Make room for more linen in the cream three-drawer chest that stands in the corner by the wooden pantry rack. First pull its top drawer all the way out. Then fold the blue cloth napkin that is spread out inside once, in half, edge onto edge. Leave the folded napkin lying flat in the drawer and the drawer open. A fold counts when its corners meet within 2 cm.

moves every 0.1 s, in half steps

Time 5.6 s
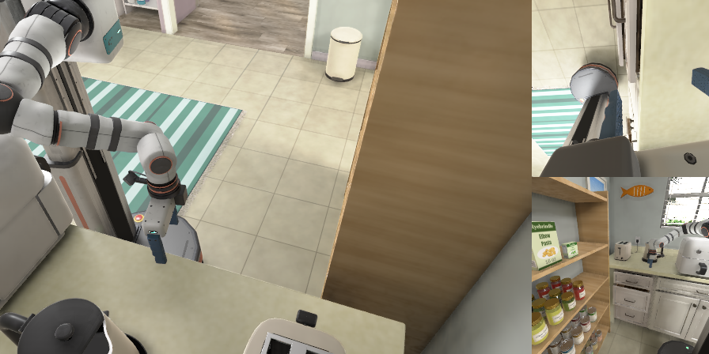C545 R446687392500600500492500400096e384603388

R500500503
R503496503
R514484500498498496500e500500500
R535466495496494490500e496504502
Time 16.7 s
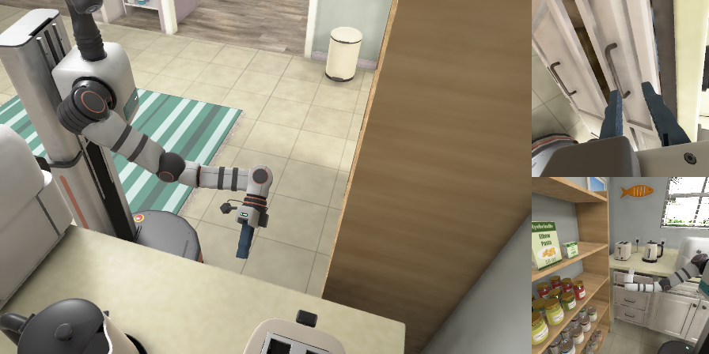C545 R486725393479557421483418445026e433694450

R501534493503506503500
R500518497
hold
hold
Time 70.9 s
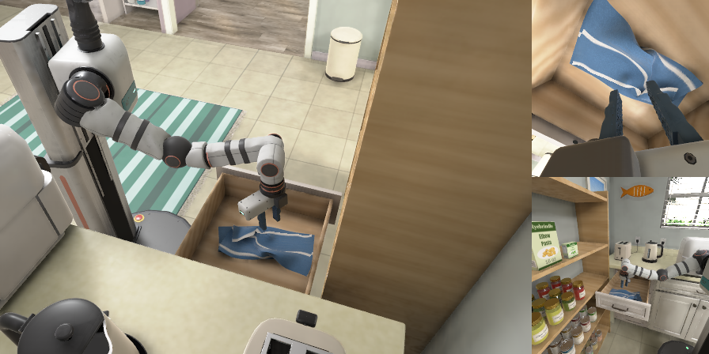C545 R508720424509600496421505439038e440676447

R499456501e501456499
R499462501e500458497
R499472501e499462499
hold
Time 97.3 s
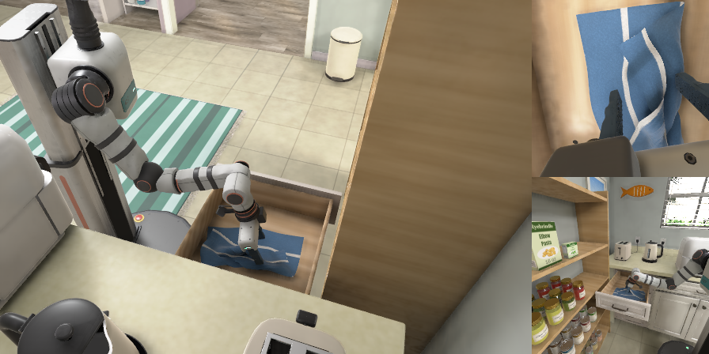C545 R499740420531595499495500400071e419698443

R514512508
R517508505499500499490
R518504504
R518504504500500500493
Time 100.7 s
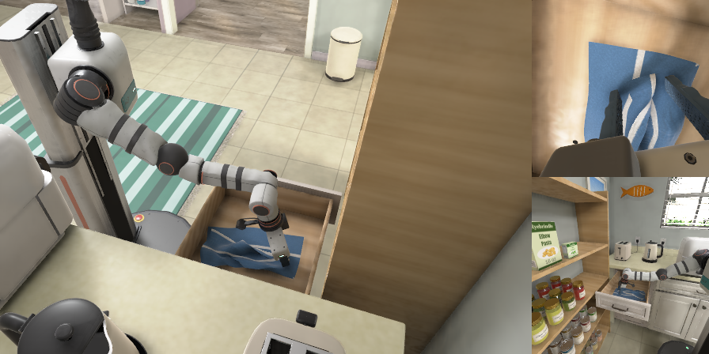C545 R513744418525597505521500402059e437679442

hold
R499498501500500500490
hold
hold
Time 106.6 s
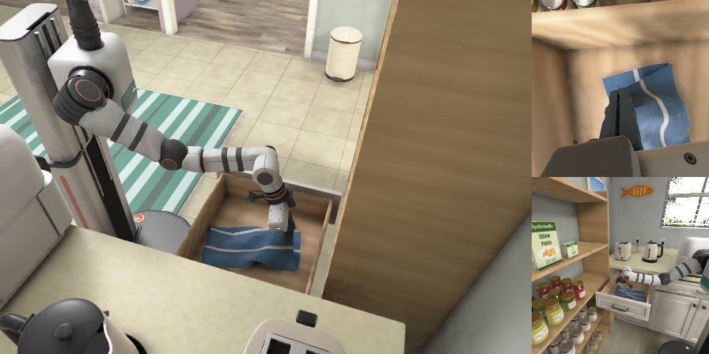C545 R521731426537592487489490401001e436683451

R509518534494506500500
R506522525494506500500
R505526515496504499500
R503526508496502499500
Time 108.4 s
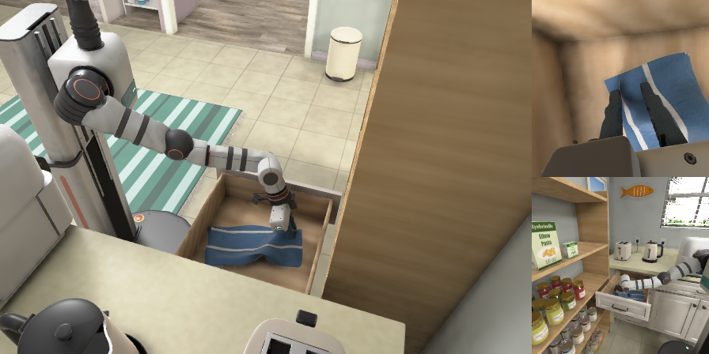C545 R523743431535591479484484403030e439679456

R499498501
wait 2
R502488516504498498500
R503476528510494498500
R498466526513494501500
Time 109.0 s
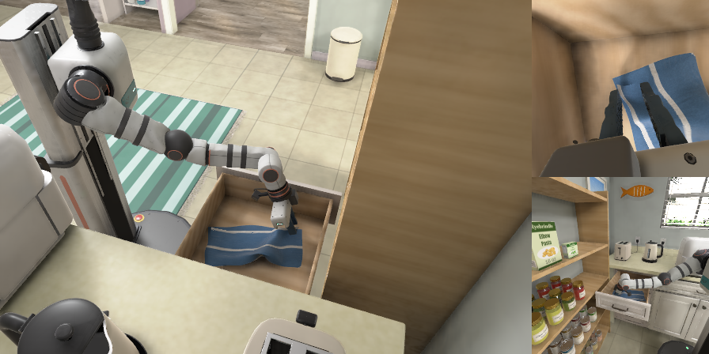C545 R524739435536592485487489401030e439680457

R490462516514494505500
R479464505513496510500
R467470496510496513500
R459478491507498513500
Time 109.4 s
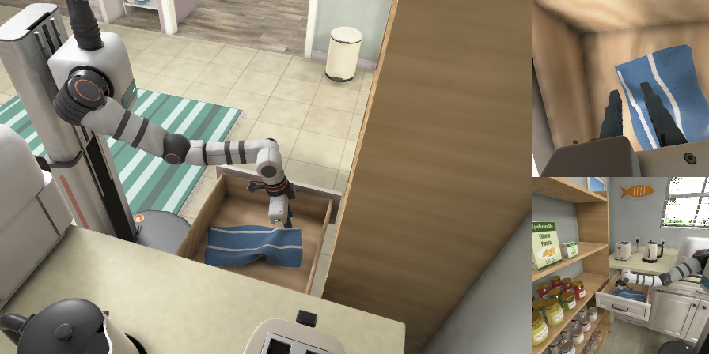C545 R518732435530595494490497401030e437682455

R456484485505500515500
R454488484503500517500
R456488485505498515500
R460488487503498514500
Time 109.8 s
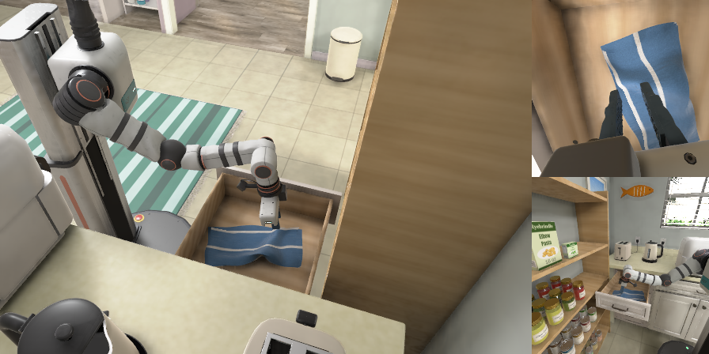C545 R509729432519598497491499400030e435685452

R466490487502500513500
R479494493
hold
hold
hold
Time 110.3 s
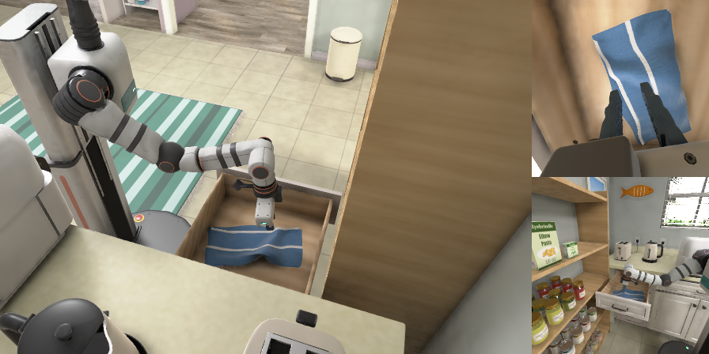C545 R506728430515599498491499400030e434686451

R499498501
R499488501e501488499
R499474501e501474499
R499460501500500500500e501462499
R497450500e503456497
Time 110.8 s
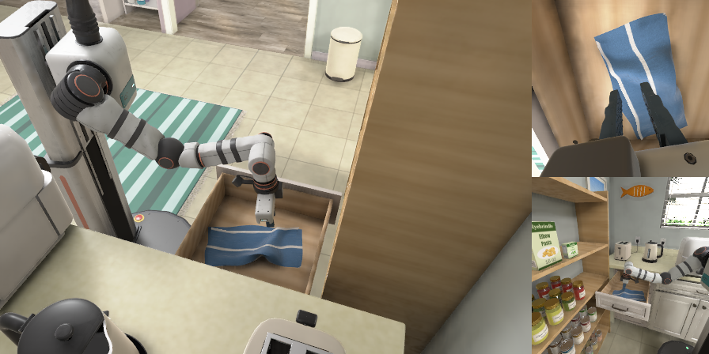C545 R506723430514599498491499400030e434681451

R499446501e503454497
R497452503e501456499
R497456503e501458499
R499458501e501458499
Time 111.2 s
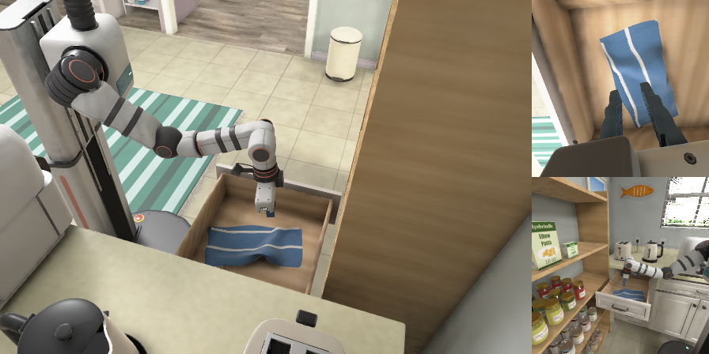C545 R505712430514599498491499400030e434671451

R499460501e501458499
R499470501e499460499
R499484501e499474499
hold
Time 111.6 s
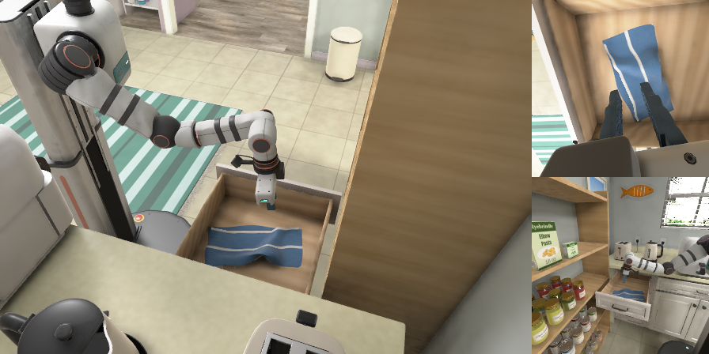C545 R506706430514599498491499400030e434663451

hold
hold
R497498503500500500500
R497498503
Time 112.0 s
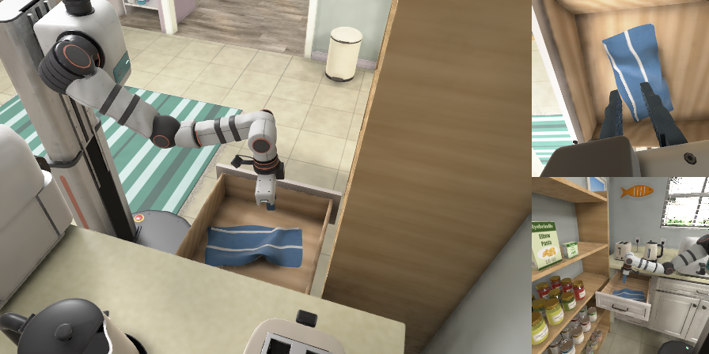C545 R505706430514599498491499400030e434663451

R489508503500498503500
R475522503500494508500
R458540501500490514500
R443552501500486517500
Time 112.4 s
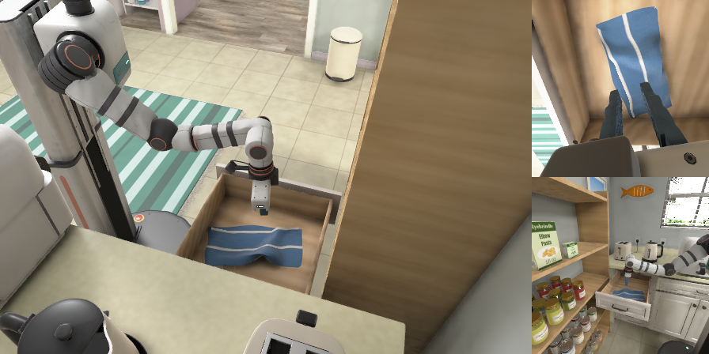C545 R499713430506600499497499400030e432666450

R436558503499484518500
R434558503500482520503
R429554504502480524500
R427550504502480524505
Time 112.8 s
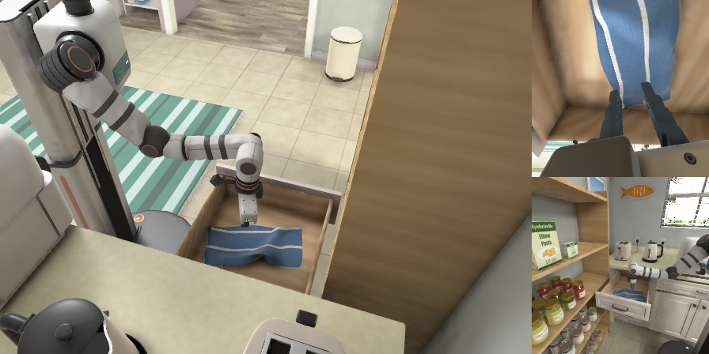C545 R484726430490599499512501401035e425672450

R425542506502478524500
R428534506502478527500
R439528505502480524500
R453520505503486517500
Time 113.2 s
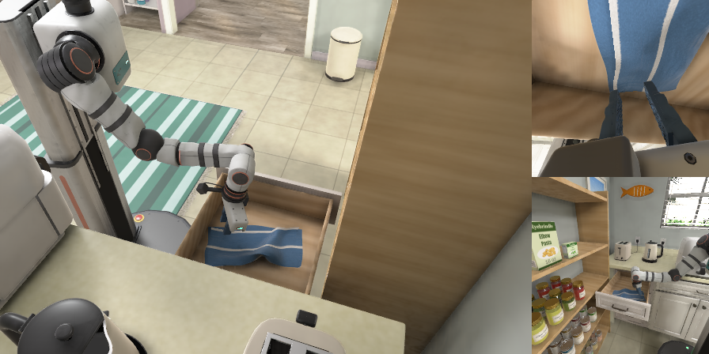C545 R469733431473596498526506404035e420675451

R473510505502492510500
hold
hold
hold
hold
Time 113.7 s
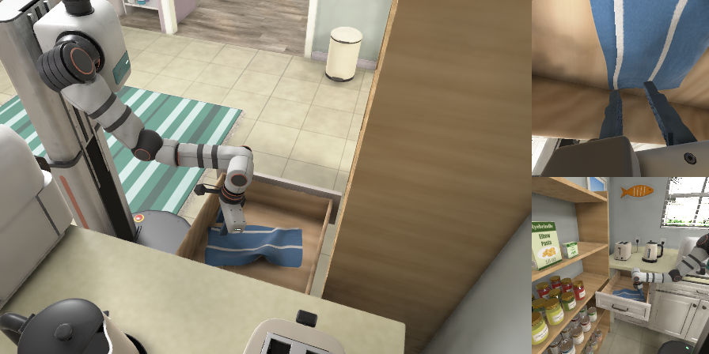C545 R467734431470595498528507404035e420676452

R491510495507492498484
R486522486513484498465
R484526485513482498500
R486526489511484497500
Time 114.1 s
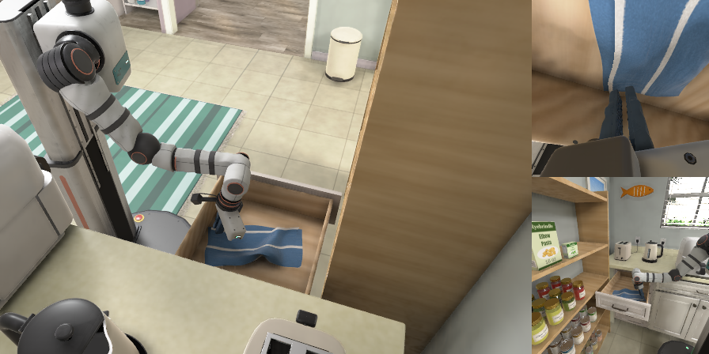C545 R465738428470595502538514408000e418677449

R487524499507490498500
R492520506
R493514513
R492510514
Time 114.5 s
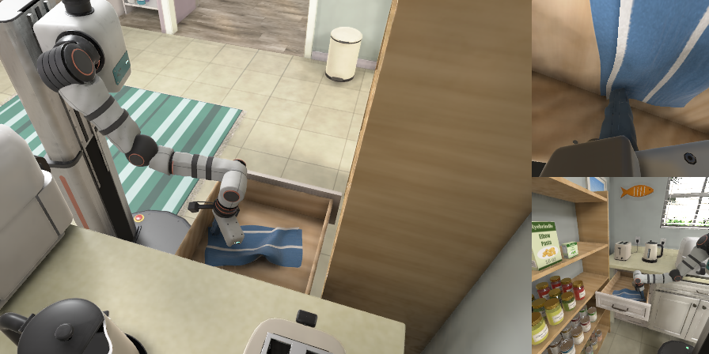C545 R463743429471595504542517411000e416678448

R493504513
R493500513
R493500513501500499500
R493500513
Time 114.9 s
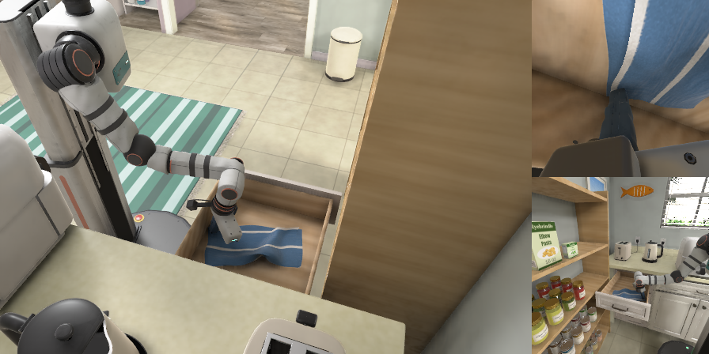C545 R461744432471596504542517411000e414679450

R490500513
R492500511
R496500507
R499500504
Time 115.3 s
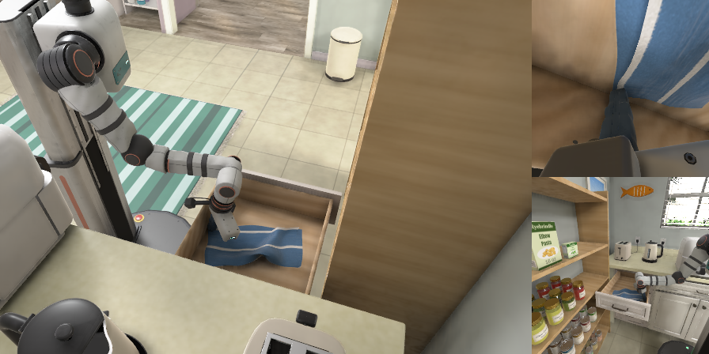C545 R460744434471596505542517411000e412680451

hold
hold
R499502501499500501500
R497506503
hold
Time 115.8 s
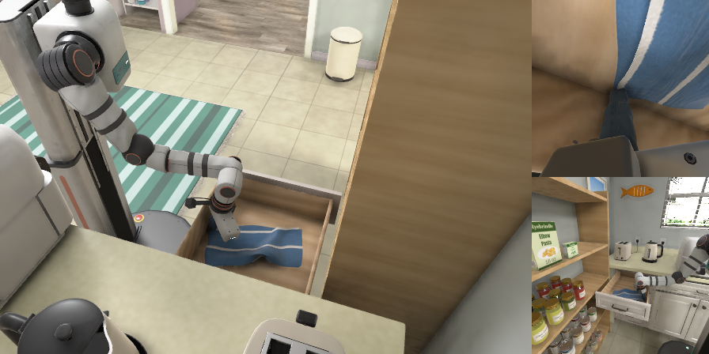C545 R460745434471596504542517411000e413680451

hold
R501490501
R507478501500500500510
R513470498497504500500
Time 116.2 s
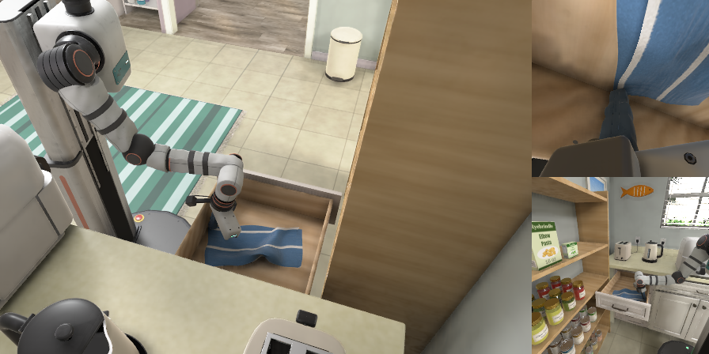C545 R461742434471596504541516410002e413680451

R517470497494510500521
R520470494493512499500
R523474494491514497508
R523476494491514497500
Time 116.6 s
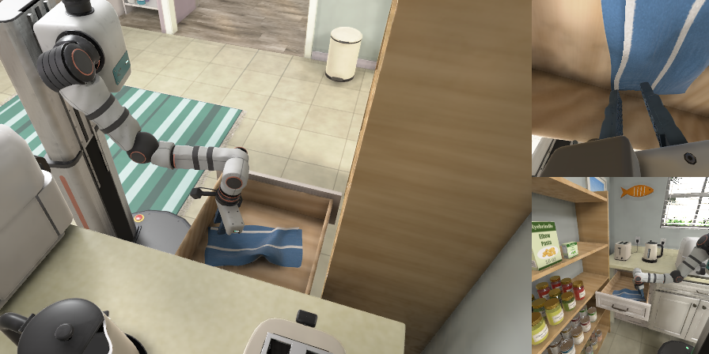C545 R466735432473596501532510406029e416678451

R517480494494512500500
R510486498
R503496500497502500500
hold
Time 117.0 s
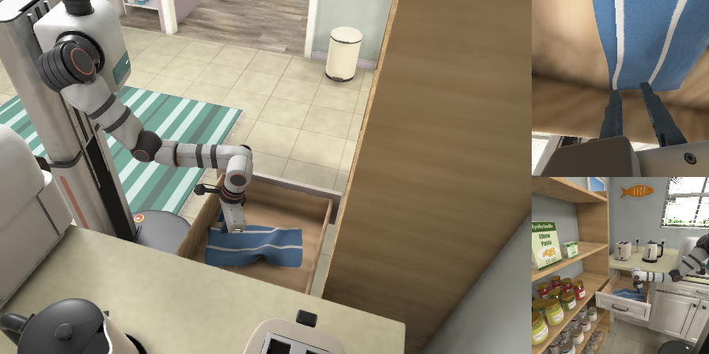C545 R468733431472596500528508404029e419676451

hold
R510498498500506494504
R523496494498514490510
R535494489497520486500
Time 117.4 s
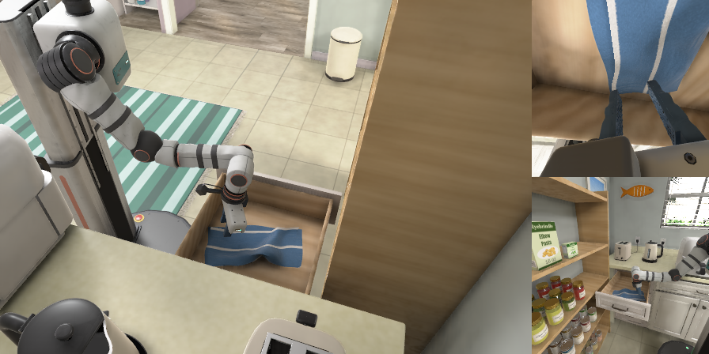C545 R472733430477597501521506402039e420676450

R545494488498526482507
R549492486498528479500
R549492486498528479504
R546494486497528480500
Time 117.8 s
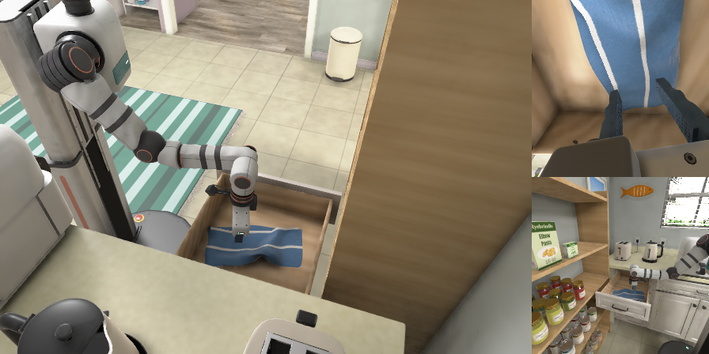C545 R483732427493600503500503400050e423673447

R544496486497528480504
R542500488494528480500
R542502488491528480500
R541502489491528478500
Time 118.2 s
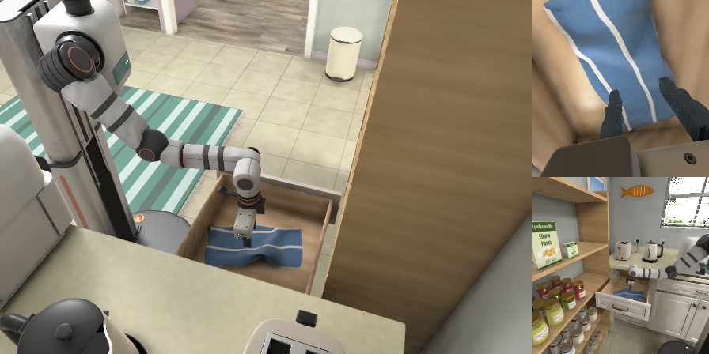C545 R493732424508600498479500402054e425672447

R538502489491526478505
R538504489492526479500
R538506489492524479500
R530516492494518483500
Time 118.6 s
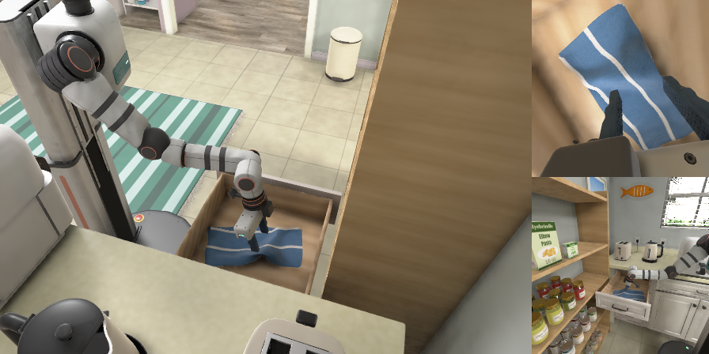C545 R501734421522597490461500408059e426671448

R518526495497510489500
R508526500498504496500
R504522501
R501518501
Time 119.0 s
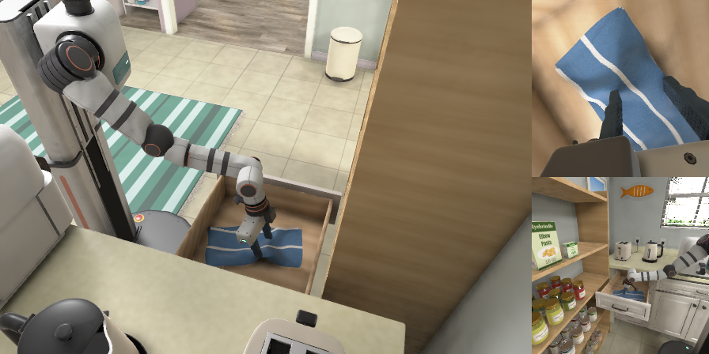C545 R504740420525596489458500409059e428669448

R501518501
R501518501
R500516503
R499510501
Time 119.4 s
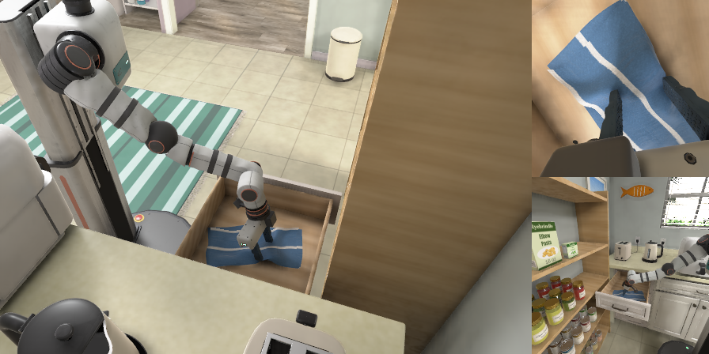C545 R504744421525596489458500409059e431666448

hold
hold
hold
R499484501
R500472503499500499500
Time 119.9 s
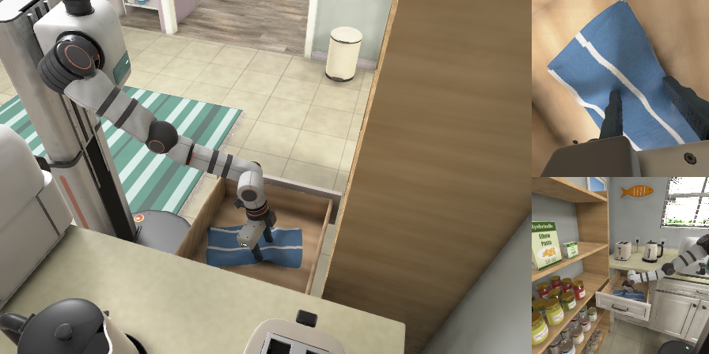C545 R504743420525596489458500409059e431666448

R504468504497494494500
R511468505497488489500
R517474505495484487500
R518484504494482489500
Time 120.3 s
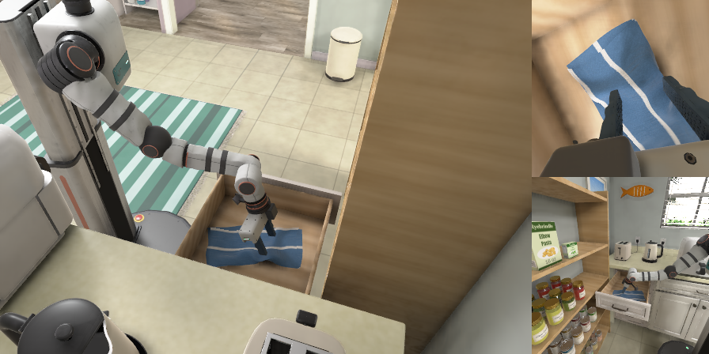C545 R507736421532594488465500406059e427670449

R510490504497488492500
hold
R499498501
hold
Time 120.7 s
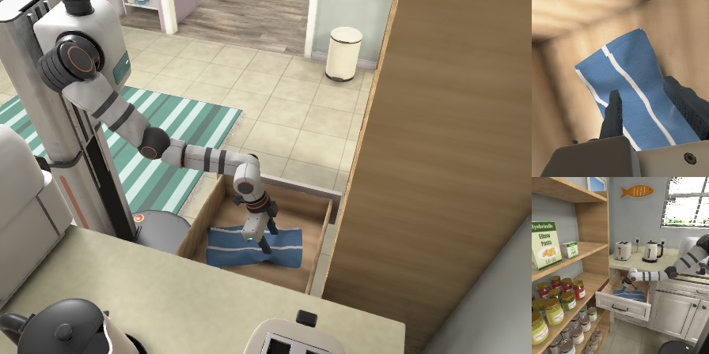C545 R508735421536593489470500405059e426671449

R502500504500500500516
R505504518499504499500
R511508532499508499523
R512514531499506499500
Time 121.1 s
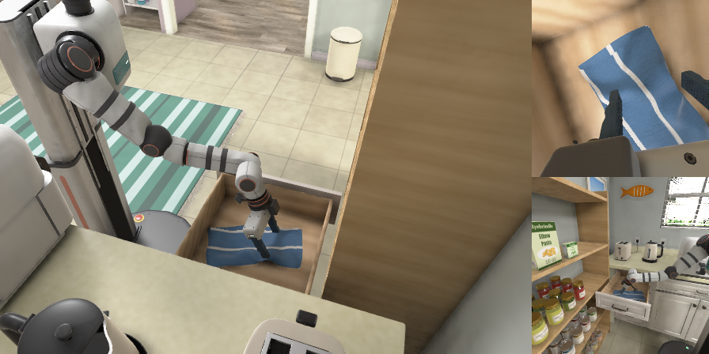C545 R510736425536592488467500406082e427670451

R512520522499504499500
R507522510
R504520504
R503520503
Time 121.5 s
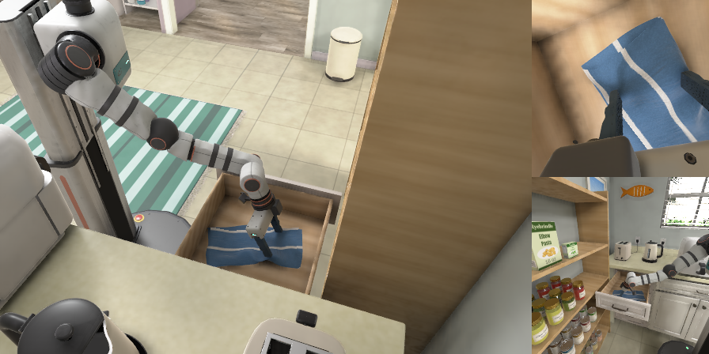C545 R512741428536592486465500406082e431666452

R503518503
R500508503
hold
hold
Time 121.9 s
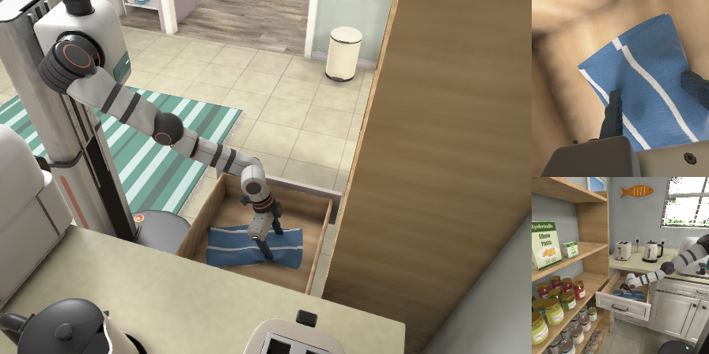C545 R512744428536592486465500406082e435662452

hold
hold
R499484501
R497466503500500500507
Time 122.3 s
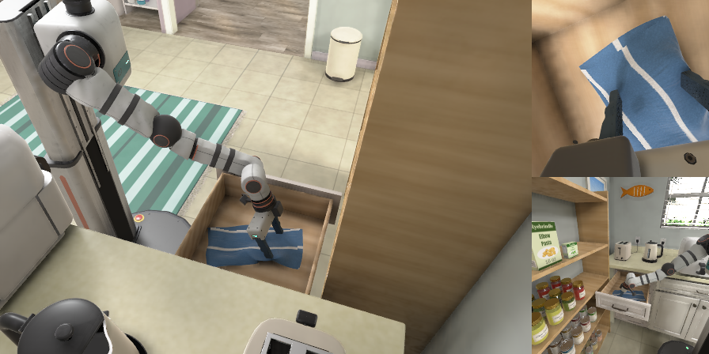C545 R512742428536592486465500406082e433664452

R494456506501498501500
R496452507502494504514
R497456509503494506500
R499466510503494506500
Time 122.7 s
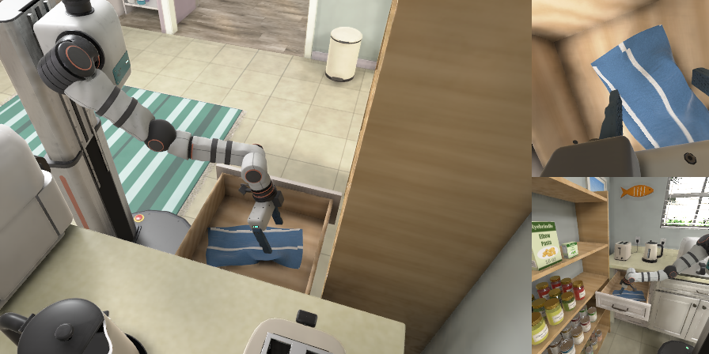C545 R512732429534593489469500405096e429668453

R500480506
R500492503501498501500
hold
hold
R499498501
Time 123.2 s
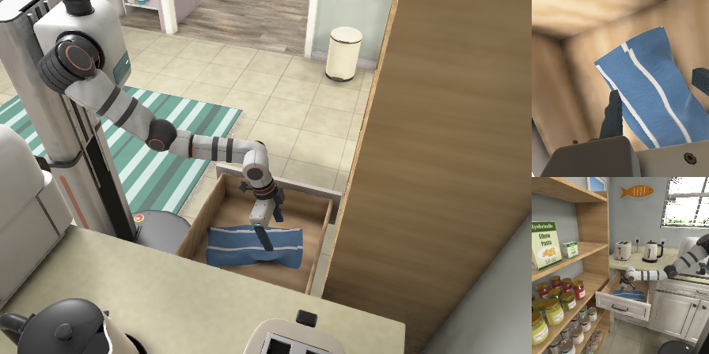C545 R512731429533594490470501405096e430668453

R499490501e500492500
R499476501e500478500
R499464501e500466500
R497452503e499462501
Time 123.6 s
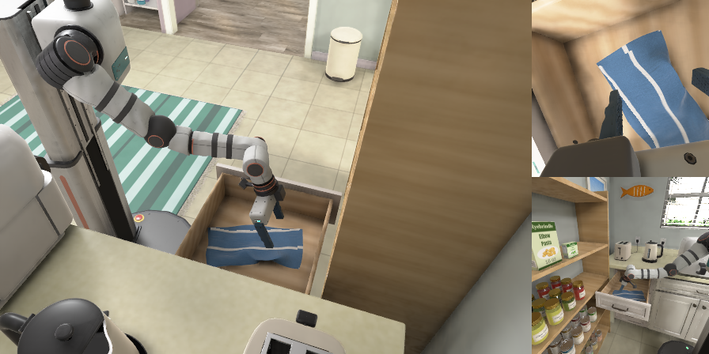C545 R512726429533594490470501405096e430664453

R497448503e497462500
R499454501e500460500
R499460501e500460500
R499462501e500460500
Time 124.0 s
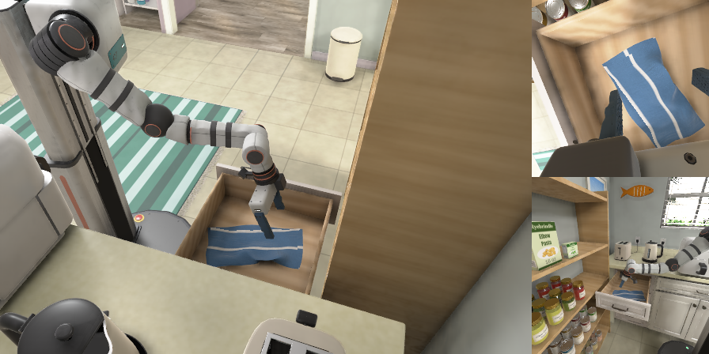C545 R512715429533594490470501405096e429655453

R499462501e500460500
R499462501e500460500
R497460503e500462500
R497462503e500462500
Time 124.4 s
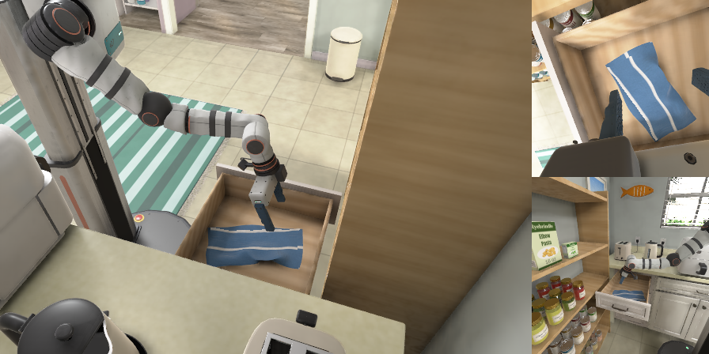C545 R512707429533594490470501405096e429646453

R499472501e503458500
Re503474500
R499496501
hold
